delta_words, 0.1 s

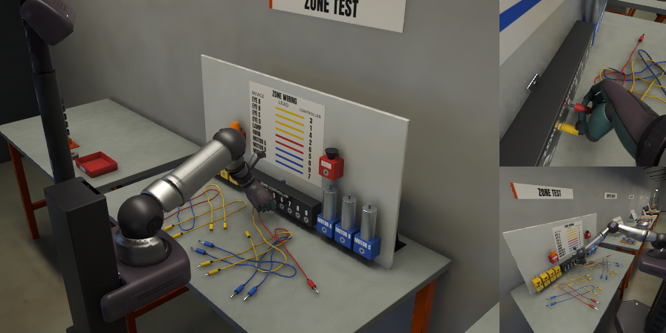R 50 1028 1719, 23 86 46, 60 24 -76, 3, tips 16 33 106, 18 57 108, 6 46 62, -10 43 56, -22 41 51. Base. Camera 1077, -1 45 89, 100 2 0

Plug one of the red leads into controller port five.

R right 8 up 1 away 8 tipaway 0 close 3t503519489i506476483m500500500r500500500l500500500 B500500500
